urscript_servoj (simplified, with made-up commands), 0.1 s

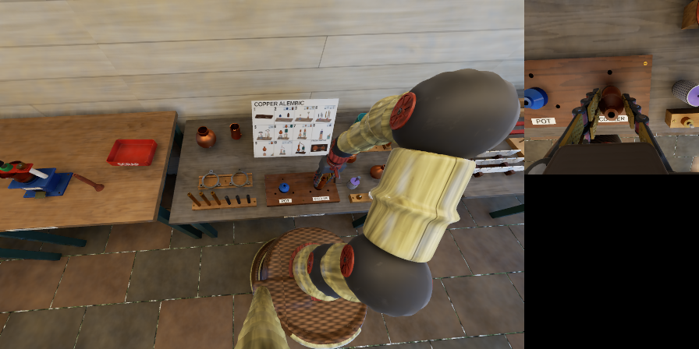R joints 19 -1 40 114 1 27 -19, 408 -126 77, 0 0 -100, 0 -100 0, 41. Torso joints 120. Base. Camera 39 186 872, 47 -3 -88, -6 -100 0
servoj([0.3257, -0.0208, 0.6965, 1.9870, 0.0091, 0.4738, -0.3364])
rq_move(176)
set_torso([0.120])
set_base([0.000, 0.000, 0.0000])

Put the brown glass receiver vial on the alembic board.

servoj([0.3217, -0.0184, 0.7037, 1.9905, 0.0091, 0.4610, -0.3326])
rq_move(183)
